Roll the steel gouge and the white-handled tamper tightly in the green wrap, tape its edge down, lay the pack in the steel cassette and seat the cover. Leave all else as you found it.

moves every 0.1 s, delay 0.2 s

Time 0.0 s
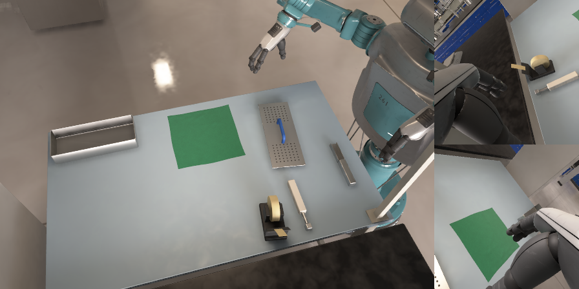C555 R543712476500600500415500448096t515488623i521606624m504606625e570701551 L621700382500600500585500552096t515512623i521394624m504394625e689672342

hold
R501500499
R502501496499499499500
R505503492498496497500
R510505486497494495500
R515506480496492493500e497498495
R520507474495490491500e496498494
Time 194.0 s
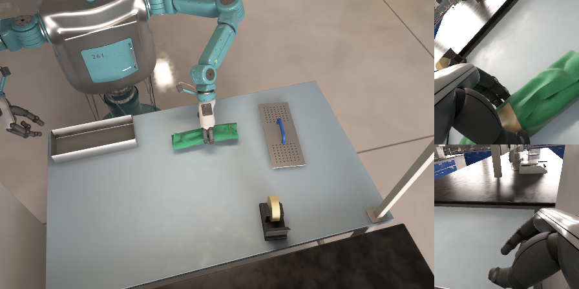C555 R359730421570571508512500401014t515527625i515567625m507544574e263707483 L488763442500600500480500598047t515488625i521425625m504425625e511695530

L438470501e479478475
L435477501501499500500e475480471
L433483501501498500500e469481467
L431490502e464484465
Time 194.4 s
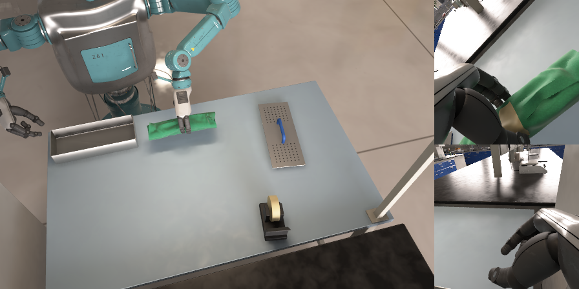C555 R359730421570571508512500401014t515527625i515567625m507544574e263707483 L464749442500600500479500598047t515488625i521425625m504425625e503685520

L430495502500499501500e460488465
L430499502500499501500e454493464
L430502501e449496465
L430505501499499500500e445498468
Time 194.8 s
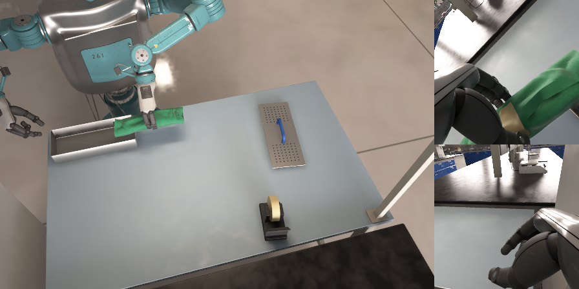C555 R359730421570571508512500401014t515527625i515567625m507544574e263708483 L435746442499600501477499597047t515488625i521425625m504425625e486680505

L431507501m501507499e442501472
L433510501500499500500e446515473
L438511501500499501500e453533475
L453509502500499501500i499516497m500507498e465536481
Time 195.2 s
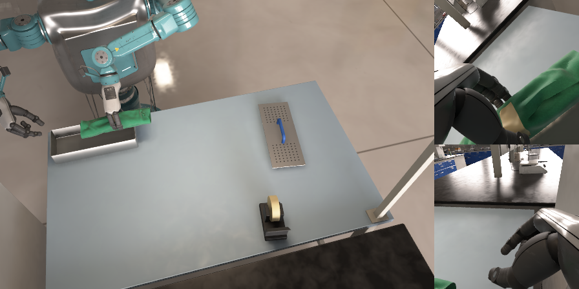C555 R359730421570571508512500401014t515527625i515567625m507544574e263708483 L406748442500600500475500597047t515488625i521425625m504425625e463682492

L470505501e477527489
L486502501
L496500500
Li500517496
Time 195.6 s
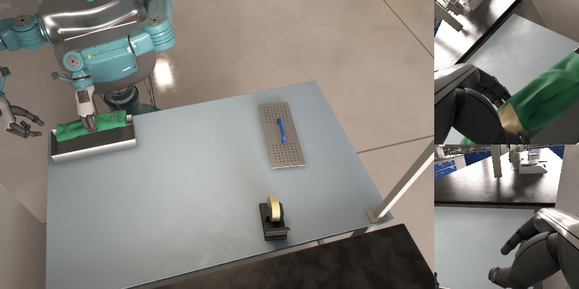C555 R359730421570571508512500401014t515527625i515567625m507544574e263708483 L388752443500600501474499596047t515488625i521425626m504425625e452693487

hold
hold
hold
L500505500e500510498
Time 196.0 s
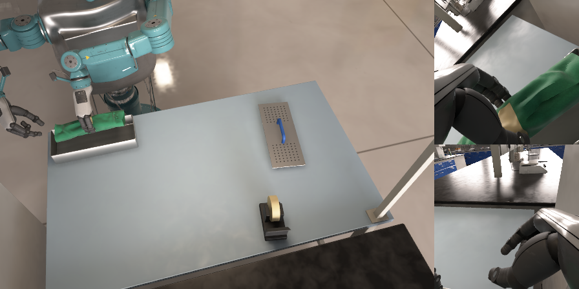C555 R359730421570571508512500401014t515527625i515567625m507544574e263708483 L388752443499600501474499597047t515488625i521426626m504425625e452693487

L500513500e500522496
L501523500e503532496
L501529500e502538497
L500530500e500538498
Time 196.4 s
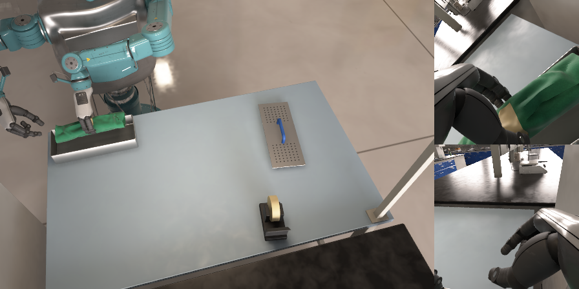C555 R359730421570571508512500401014t515527625i515567625m507544574e263707483 L388756443499600501474499597047t515488625i522426626m504425625e453701486

L500528500499500499500e499534500
L500523500e499530501
L500517500e499525502
L500511500e500519502
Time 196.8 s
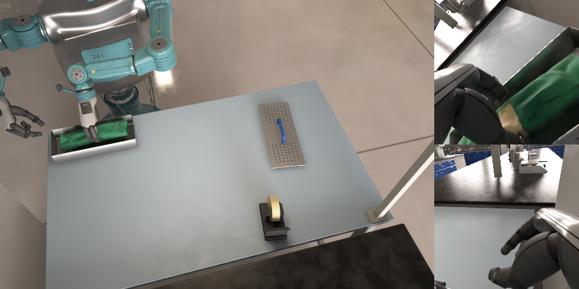C555 R359730421570571508512500401014t515527625i515567625m507544574e263707483 L388768443500600500474500597047t515488625i522426626m504425625e453716486

L500507500e500513502
L500504500
hold
hold
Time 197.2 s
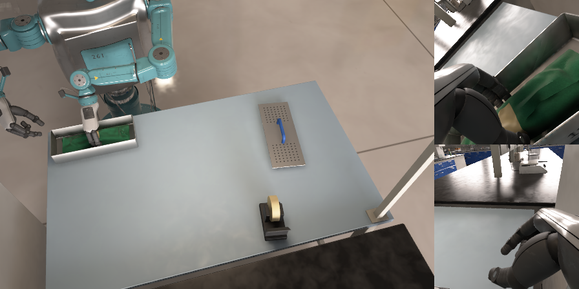C555 R359730421570571508512500401014t515527625i515567625m507544574e263707483 L388773443500600500474500597047t515488625i522426626m504426625e453722486

hold
L500499500
hold
hold
hold
L500499500
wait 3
L500500500i499516497
Lt501482497i499509498m500503499
Lt500494500i499498500m500496500
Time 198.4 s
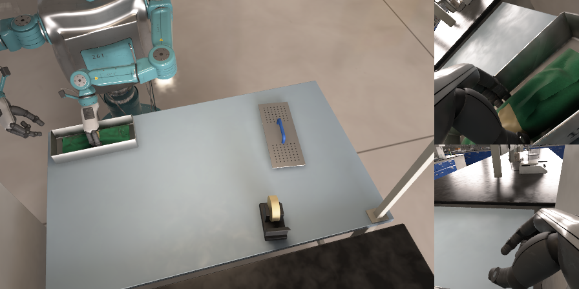C555 R359730421570571508512500401014t515527625i515567625m507544574e263707483 L388773442500600500474500597047t515488625i522426626m504426625e453722486

Lt500501500i500492500m500492500
Lt500502500i500492500m500492500
Lt500503500i500493500
Li500497500
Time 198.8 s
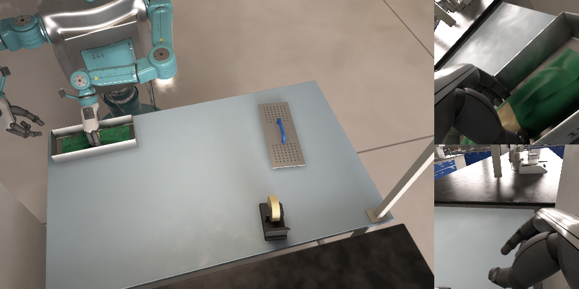C555 R359730421570571508512500401014t515527625i515567625m507544574e263707483 L388773443500600500474500597053t515488625i521419626m504420625e453722486

Lm500497500
Li500501500
L501501499
Lm500497500
L501497500
L501490500
L501478499
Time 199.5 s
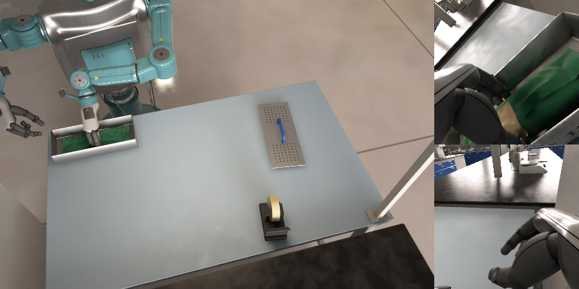C555 R359730421570571508512500401014t515527625i515567625m507544574e263707483 L388773443500600500474500597057t515490625i521417626m504418625e453721486

L500469498m500500501
L500468499m500501500e500481498
L500473499e500478498
L500484500e500485499
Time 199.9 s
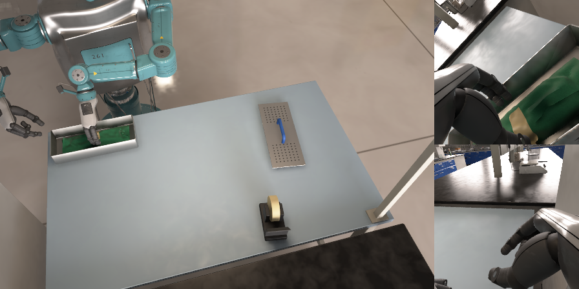C555 R359730421570570508512500401014t515527625i515567625m507544574e263707483 L389763442500600500474500597058t515490625i521417626m504415626e453716486

Lm500501500e499494500
hold
hold
hold
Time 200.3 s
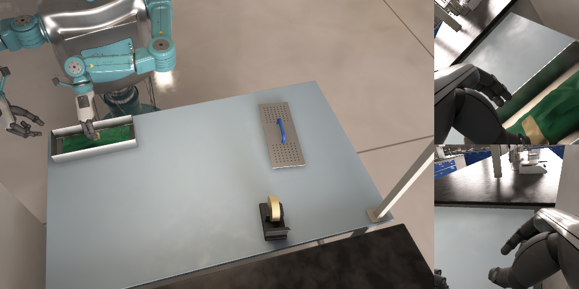C555 R359730421570570508512500401014t515527625i515567625m507544574e263707483 L389757442500600500474500597058t515490625i521417626m504417625e453712485

hold
hold
L499500500
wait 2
L501500500500499500500
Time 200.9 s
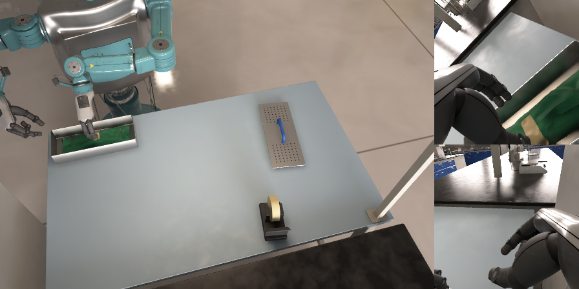C555 R359730421570571508512500401014t515527625i515567625m507544574e263707483 L388757442500600500474500597057t515490625i521417626m504417625e453712485

L509500500500497501500t500494500i500506500m500506500
L520500501500495501500t500489500i500511500m500510500e517492502
R500500500 L538500502499492501500t500495500i500503500m500502500e531488505
L554499502499488502500t500500499i500501500m500501500e543492510
L564499503499485503500t500498500i500503500m500503500e550499516
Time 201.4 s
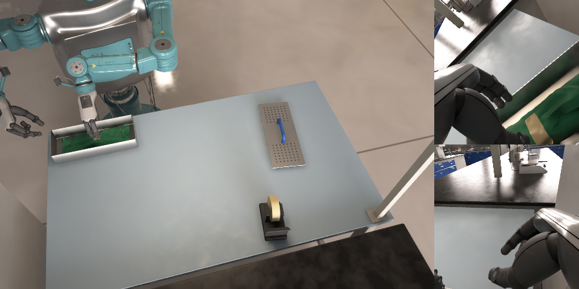C555 R359730421570570508512500401014t515527625i515567625m507544574e263708483 L394757442499600500469500595044t515483625i521424626m504424625e460709487

L567500503499484503500t500495499i500506499m500503499e550502520
L567501503499484502500t501487498i500511498m500505499e548503523
L567500503499484502500t500497500i500501500m500502500e546502526
L567500503498484502500t500497500i500502500m500502500e543501529
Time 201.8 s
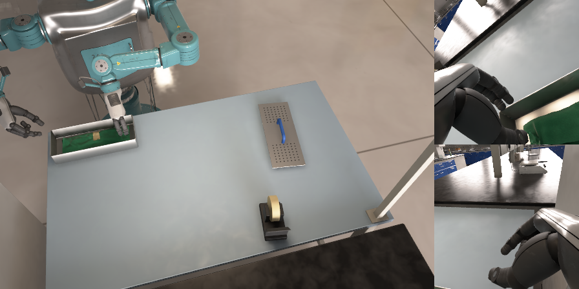C555 R359730421570570508512500401014t515527625i515567625m507544574e263707483 L420757444495600497450500586038t515480624i521428625m504426625e481710495

L567500504498484502500t499504501i500496501m500500501
L567500504499484501500
L567500503499484501500
L567500503498484501500t500501500e529500535
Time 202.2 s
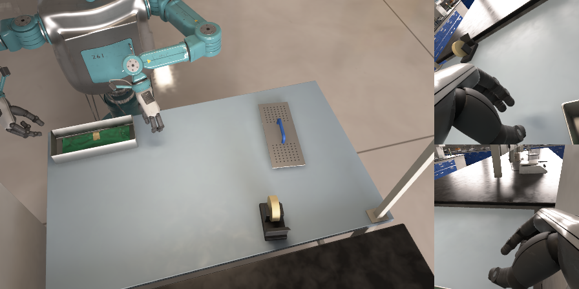C555 R359730421570570508512500401014t515527625i515567625m507544574e263708483 L448757445493600493431501573034t515477624i521429625m504428625e498711508

L567500504497484502500e526498536
L567500504497484501500e522499534
L567501503498484501500
L567500503498484501500
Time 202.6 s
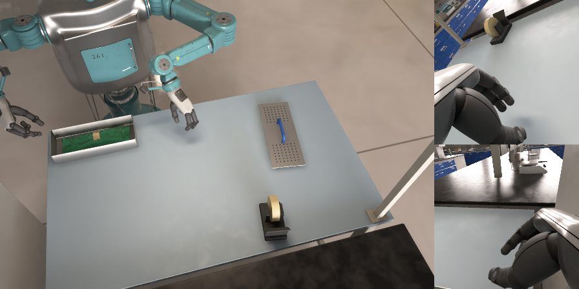C555 R359730421570570508512500401014t515527625i515567625m507544574e263707483 L476757447493599488416500555036t515478624i521428625m504427626e509711523

L567500504497484501500
L567500504497484501500
L567500503497484501500
L566500503497484500500
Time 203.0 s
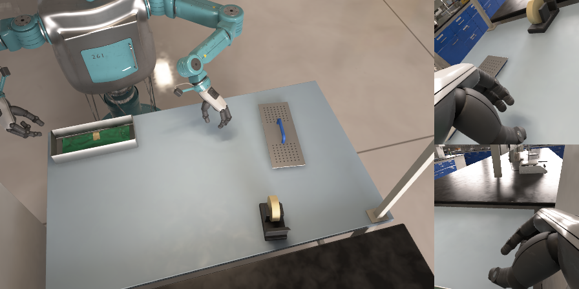C555 R359730421570570508512500401014t515527625i515567625m507544574e263707483 L504758449494598483406500534036t515478624i521428625m504427626e514712534

L566500504497484500500
L566500504497484500500e501499502
L566501503497484500500e499498497
L561504502497485500500e497500492
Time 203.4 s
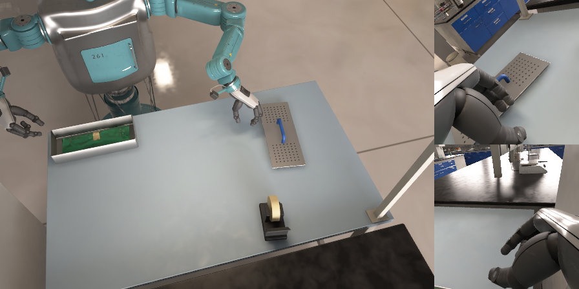C555 R359730421570570508512500401014t515527625i515567625m507544574e263707483 L532757450497598479401500512036t515478624i521428625m504427626e515713537

L553507502497487500500e496503488
L536510502498491499500e496504490
L519510500499495499500
L507506499
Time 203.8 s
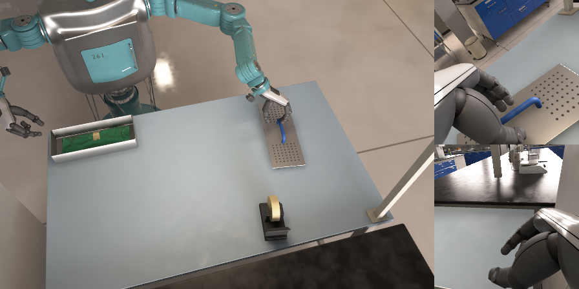C555 R359730421570571508512500401014t515527625i515567625m507544574e263708483 L557759452501597475400498491036t515478624i521428625m504427626e514714533

hold
hold
L499500500
hold
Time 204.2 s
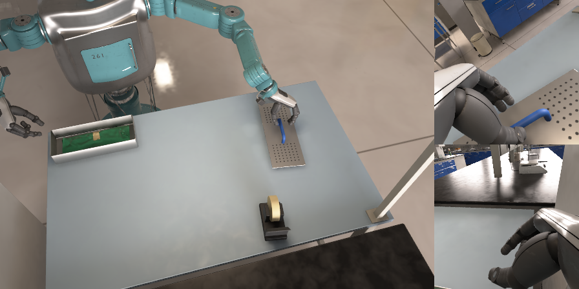C555 R359730421570571508512500401014t515527625i515567625m507544574e263707483 L560762452502597474401499489036t515478624i521428625m504427626e513714532

L499503500t500496500i500505500m500506500
L499507500
L500513500t500496500i500506500m500506500
L500518500500500499500t500496500i500506500m500506500
L499517500i500506500m500506500
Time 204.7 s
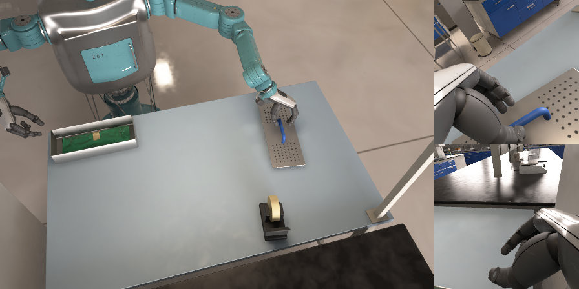C555 R359730421570571508512500401014t515527625i515567625m507544574e263707483 L560764452502597474401499489028t515475624i521432626m504432626e513715532

L499510500t500497501i500506500m500506500
L500504500t500496501i500506500m500506500
Lt500496500i500506500m500506500
L500501500t500494500i500506500m500506500
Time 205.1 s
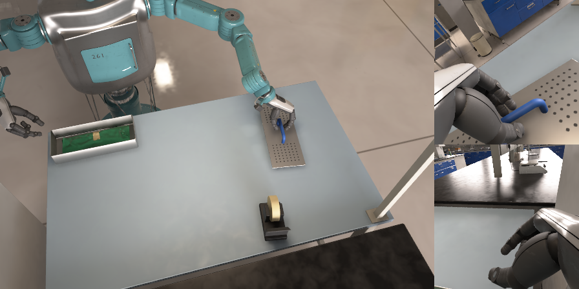C555 R359730421570571508512500401014t515527625i515567625m507544574e263707483 L559769452503597474401500489018t515472625i521439626m504439626e513718532

Lt500493500m500506500
Li500501499m500501499
Lt500496499i500504499m500502499
Lt501491496i499508497m500504497
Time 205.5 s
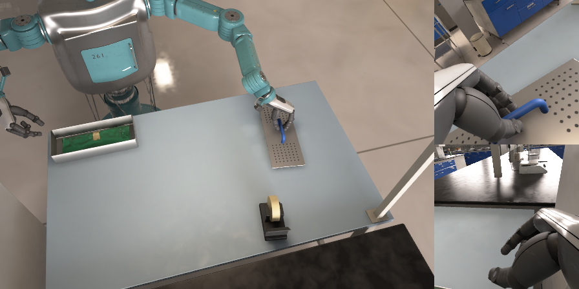C555 R359730421570571508512500401014t515527625i515567625m507544574e263707483 L560769452503597474401500489008t515467625i521443626m504445626e513718532

Lt501486494i499512496m500507497
Lt501484494i499513495
hold
Lt502484495
